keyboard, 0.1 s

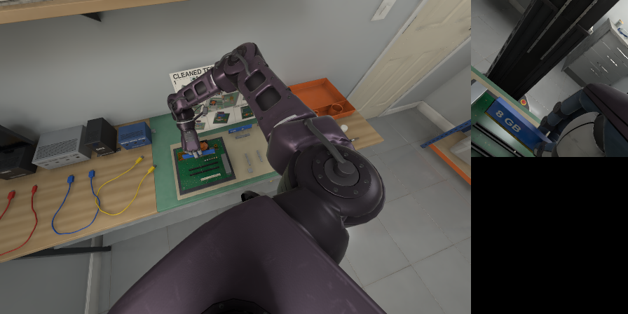R -149 552 315, 0 100 0, 25 0 -97, 2, tips 13 32 104, 20 47 105, 5 47 105, -8 35 48, -18 34 44. Base. Head -42 62. Camera 702, 0 88 47, 100 0 0

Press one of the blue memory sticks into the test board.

> a1 f16 s1 q1 x2
